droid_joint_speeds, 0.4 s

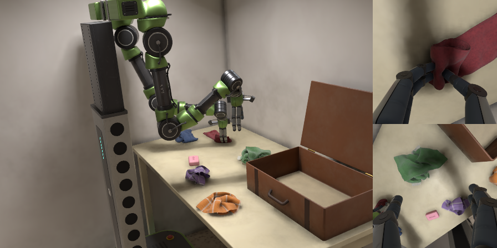R joints 17 -5 131 37 -100 130, 436 -257 252, 7 0 -100, -67 -74 -5, 126, tips 0 -75 146, 12 74 147, -12 74 147. L joints -24 13 70 -47 -76 -93, 556 115 24, 7 9 -99, 58 81 12, 14, tips 0 23 145, 12 -8 148, -12 -8 148. Torso joints 711. Base. Camera -457 -1692 815, 38 87 -31, 90 -42 -9

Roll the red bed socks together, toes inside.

[0.00, 0.00, 0.00, 0.00, 0.00, 0.00, 0.00, 0.000, 0.000, 0.000, 0.000, 0.000, 0.000, 0.000, 0.000, 0.000, 0.00, 0.00, 0.00, 0.00, 0.00, 0.00, 1.00, 0.000, -0.029, -0.011, 0.000, 0.023, -0.012, 0.000, 0.019, -0.011, 0.000, 0.000, 0.000, 0.000]
